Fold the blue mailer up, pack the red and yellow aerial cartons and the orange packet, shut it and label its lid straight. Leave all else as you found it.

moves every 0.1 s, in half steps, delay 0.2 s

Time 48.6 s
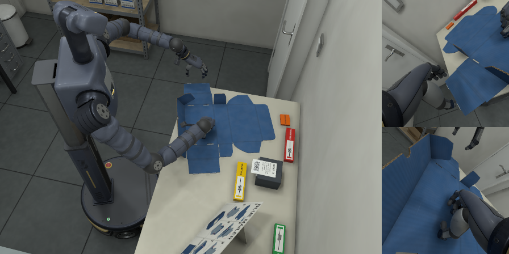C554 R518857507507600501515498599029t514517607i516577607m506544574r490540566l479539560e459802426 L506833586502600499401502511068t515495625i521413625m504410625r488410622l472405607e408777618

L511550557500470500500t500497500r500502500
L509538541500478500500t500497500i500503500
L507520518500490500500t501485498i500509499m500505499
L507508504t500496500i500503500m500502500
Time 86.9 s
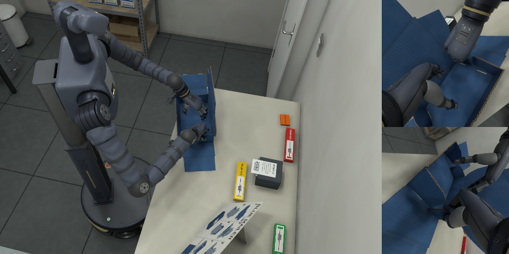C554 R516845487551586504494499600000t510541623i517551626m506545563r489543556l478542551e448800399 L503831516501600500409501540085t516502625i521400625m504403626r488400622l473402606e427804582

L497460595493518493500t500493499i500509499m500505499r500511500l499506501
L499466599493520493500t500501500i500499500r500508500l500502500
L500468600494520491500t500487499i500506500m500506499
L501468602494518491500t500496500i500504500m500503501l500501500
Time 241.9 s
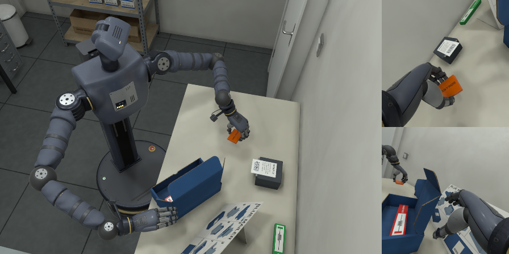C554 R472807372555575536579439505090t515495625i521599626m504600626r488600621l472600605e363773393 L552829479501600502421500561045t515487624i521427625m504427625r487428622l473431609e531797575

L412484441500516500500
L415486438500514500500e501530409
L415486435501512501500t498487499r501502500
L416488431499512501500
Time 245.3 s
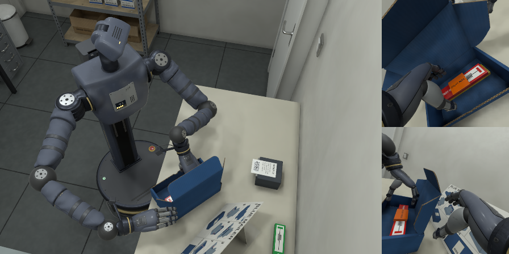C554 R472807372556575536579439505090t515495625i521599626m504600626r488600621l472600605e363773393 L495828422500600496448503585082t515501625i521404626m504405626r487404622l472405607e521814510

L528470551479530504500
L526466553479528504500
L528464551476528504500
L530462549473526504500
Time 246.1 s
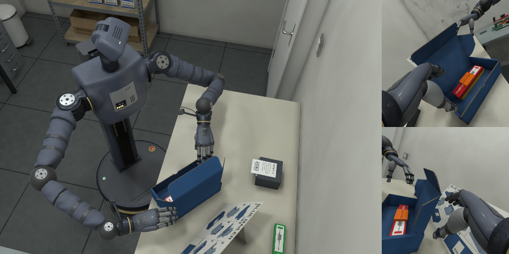C554 R472807372555575536579439505090t515495625i521599626m504600626r488600621l472600605e363773393 L508811444488593465489534593090t515506625i521401626m504401626r487401622l472401605e532809554

L572454519470520501500
L586458505473522501500
L595466489477524500500
L595482466484528504500
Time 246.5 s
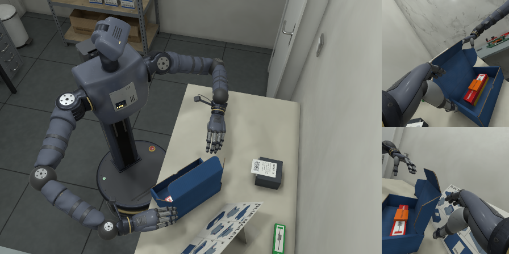C554 R472807373556575536579439505090t515495625i521599626m504600626r488600621l472600605e363773393 L521800450480583447503554584090t515506625i521401626m504401626r487401622l472401605e532801570

L586502447493530507500
L565524432503530509500
L545540426511530511500
L525548428515528516500
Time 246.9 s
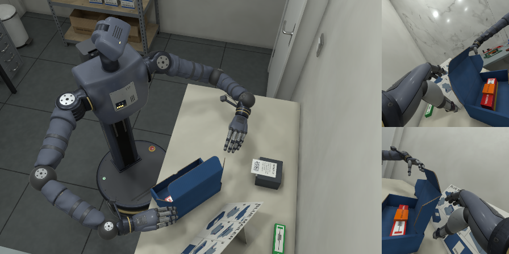C554 R473807373555575536579439505090t515495625i521599626m504600626r488600621l472600605e363773393 L540796444466575443517565574090t515506625i521401626m504401626r487401622l472401605e533807554

L512550435518524516500
L505536459513514510500
hold
hold
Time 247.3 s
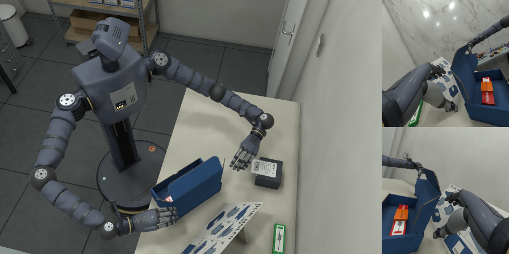C554 R472808372555575536579439505090t515495625i521599626m504600626r488600621l472600605e363773393 L546805429447575460527560576090t515506625i521401626m504401626r487401622l472401605e533803524

hold
hold
hold
L500502497
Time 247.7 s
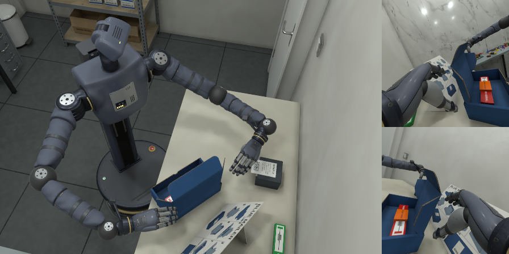C554 R472807373555575536579439505090t515495625i521599626m504600626r488600621l472600605e363773393 L546807428445575462527559576090t515506625i521401626m504401626r487401622l472401605e532802521

hold
hold
hold
hold
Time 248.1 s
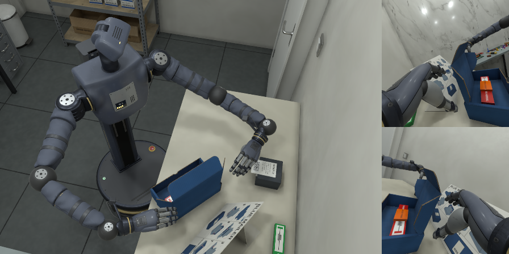C554 R472808372555575536579439505090t515495625i521599626m504600626r488600621l472600605e363773393 L546807427445575462527559576090t515506625i521401626m504401626r487401622l472401605e532802521

R521504516507492502500 L473504481
R541506533513484502500 L447506465499500499500
R539504543507488499500 L440508469497500497500
R525502543500496497500 L446504485496498499500
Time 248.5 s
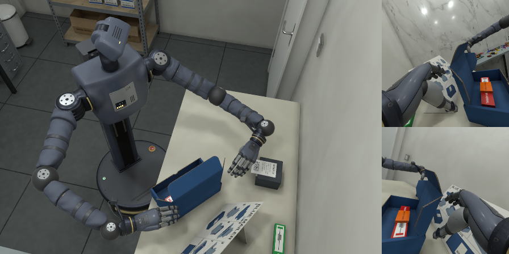C554 R475808375553574541579439506090t515495625i521599626m504600626r488600621l472600605e365773393 L542807424446575462527559576090t515506625i521401626m504401626r487401622l472401605e532803521

R516498545496500496500 L448500492494500497500e494520520
R515498547493500496500 L448498492493500496500
R509502547490500493500 L449500494493500496500
R498506549486500488500 L449504499493500496500
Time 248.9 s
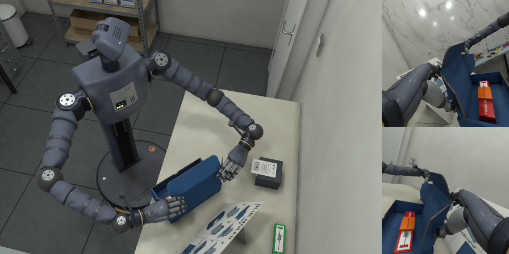C554 R481808383553573543578438509090t515495625i521599626m504600626r488600621l472600605e368775393 L532808421447575460528560575090t515506625i521401626m504401626r487401622l472401605e530808523

R481512552480500486500 L453508521485500490500
R468518556475500483500i501500500 L454514545476500484500t501496501
R464526555473500481500t501503500 L457524556472500480500t502495501
R465532550475498480500i501500500 L460532553471500478500t503495501
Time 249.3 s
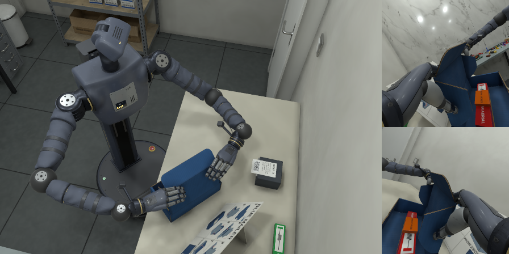C554 R480810393559573535573434515092t514493624i520599625m504600626r488600621l472600605e361777393 L522809421451574454531564570093t514509624i521401626m504401626r487400622l472401605e528814528

R468540542475498480500 L465542548471500481500
R466544533475500480500i501499500 L472548546472500483500
R459546521476500481500 L488548548473502481500
R455546511478500483500t502501501 L501548550475502483500t502498500
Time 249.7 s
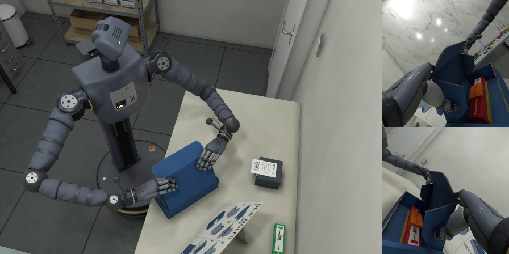C554 R472817404570569519562428531091t514495624i521601625m504600626r488600621l472600605e350785397 L513817433464569437543572554089t514505624i521401626m504401626r487400622l472401605e522824545

R459550509476500484500t501500500 L504556544475500483500t502499500e457532545
R469548508478500486500t500499500 L502554534478500486500t500501500
R489510494494500497500 L511520511496500496500t500506500
R505472473511498509500i500497501 L523484486514502509500t504515499
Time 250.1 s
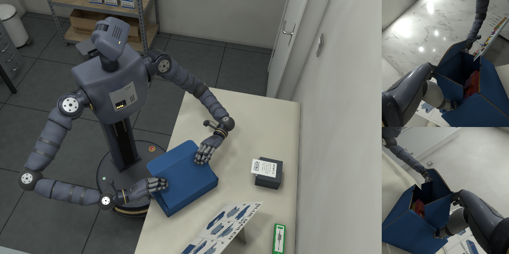C554 R463827407579561508553427544090t516495625i521601625m504600626r488600621l472600605e340795403 L513826443473559424554575539080t513496625i521400625m504401626r487400622l472401605e512832556

R515452458520498514500i500497501 L537460472521502516500t505519497
R515448455524500516500i500499500 L541450471522500517500t501505499
R513450454521500516500 L543450472521500516500t500499500
R513454451521500516500i500501500 L543452472521500516500t499497500
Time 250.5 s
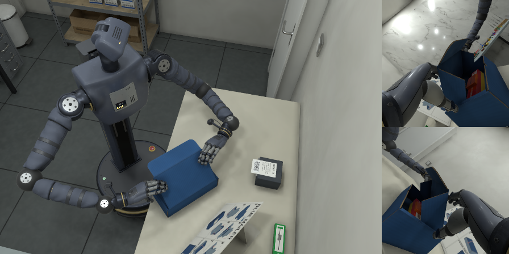C554 R464823402576564512555427540090t516494624i521599625m504600626r488600621l472600605e340792402 L517823441470563428551574544091t516507625i521400625m504401626r487400622l472401605e516829554

R516458445521500516500 L546454470521498516500
R515462446520500514500 L546460470520498514500
R509476469514500509500 L529476481511500509500
R502492490 L509490494
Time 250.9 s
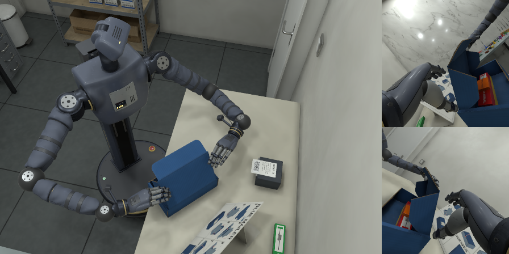C554 R467812390567570524565429527090t516494624i521600625m504600626r488600621l472600605e347783397 L527812435461570440540571557090t515505624i521401626m504401626r487400622l472401605e525820544

R499498501
hold
hold
hold
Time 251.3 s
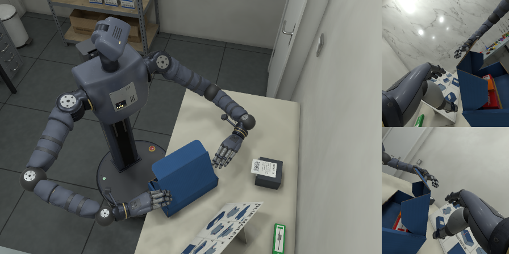C554 R467810388565571527567430524090t516494624i521599625m504600626r488600621l472600605e350781396 L529810433459571442539570559090t515506624i521401626m504401626r487400622l472401605e527817540

R501502499
hold
R500500500
hold
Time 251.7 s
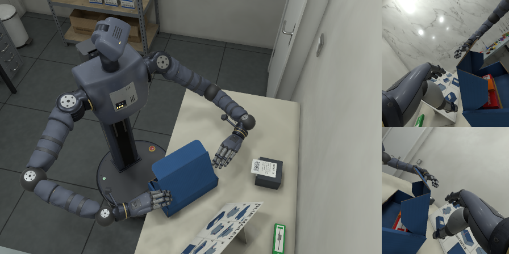C554 R468810388565571527567430524090t516494624i521599625m504600626r488600621l472600605e350781396 L529810433459571442539570559090t515506624i521401626m504401626r487400622l472401605e527817540

hold
R506508489501496510500t499509500i500492500m500492500r500491500l500496502 L499480501516494499500t500490500i500508500m500508500r500507500l500507503
R512514478504492518500t499512500i500488500m500489500r500487500l500493503 L496458501528486498500t500487500i500511500m500511500r500511500l500511504e534450515
R513514473505490520500t500511500i500489500m500489500r500488500l500492503 L494448500531482498500t500488500i500510500m500511500r500511500l500511503e537438512
R513516476507490521500t500511500i500489500m500488500r500488500l500491502 L492450500531482498500t500495500i500509500r500510500l500505501
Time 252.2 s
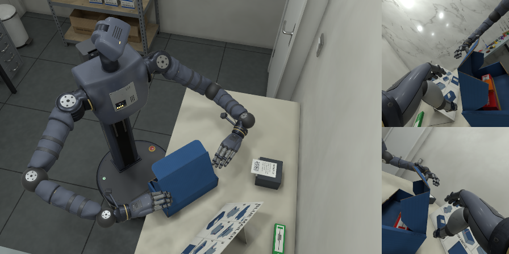C554 R468811386561574529569433525080t515500625i521594626m504595626r488594621l472597606e352780395 L529807434462575447537565566079t515500624i521406626m504406626r487405622l472406607e528815541

R514516478505490520500t500511500i500489500m500488500r500488500l500487501 L489450497530482496500t500495500i500504500m500505500r500504500l499500499
R516518479504492518500t500510500i500489500m500488500r500488500l500486501 L487452493530480496500i500504500m500505500r500504500l499497498
R520518483504492518500t500509500i500488500m500488500r500488500l500487500 L485456490528478495500t500496500i500500499m500501500l499498498
R526522492503492520500t500509500i500487500m500487500r500488500l500487500 L480460488528478495500t500492500i500503500m500502500
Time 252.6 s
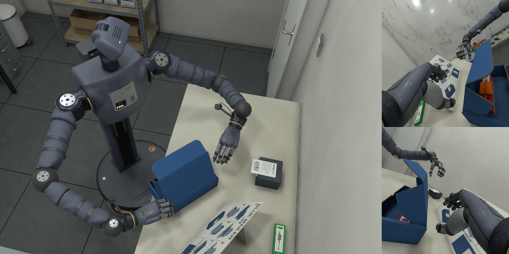C554 R471814382549580536576441527054t515512625i521581626m504581626r488580621l472585609e363777393 L528798434469586459530550582061t515491624i521416626m504414626r487415622l473418611e535803541

R537528503498494518500t500510500i500487500m500487500r500489500l500488500 L473464487528478495500t500500501i500501500
R545534515495494518500t500511500i500493500m500494500r500495500l500495500 L469470485528478495500t500502500
R551538523493494518500t500505499m500499499r500496500l501495500 L465478484528478498500l500499500
R553536526491496517500t501510497i500492498m500495498 L458484482528478498500
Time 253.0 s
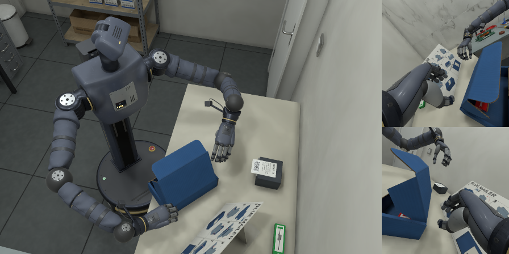C554 R477821381533586539583453532023t515525625i521563626m504563626r488563622l472566609e377776393 L523789432479595477515527595054t515486625i521418625m504418626r487417622l473416609e539792535

R552536528491498514500t500503500i500498500m500497500 L454490484528478498500
R551538529491498511500t501508498i499495498m500498499 L451496484528478498500
R543538530493498510500t502521492i499489496m500495498 L446502485528478498500
R536538529496498507500t500501500i500500499m500499500 L444506485530478496500
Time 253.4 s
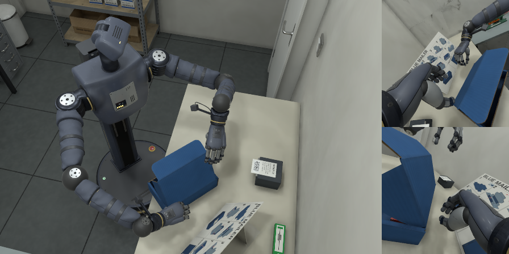C554 R488829386521591535586466537011t515533624i521558625m504560625r488561622l473563609e391776395 L514786429483598495499505600056t515489624i521418625m504418626r487417622l473415609e539783523

R529536527499498504500t500506498i500497499m500497500 L441510485530480496500
R524536527t499490504i500506502m500503502 L438512485528480498500
R517530526 L437516486528480498500
R510526524 L435516488530480496500e464470437
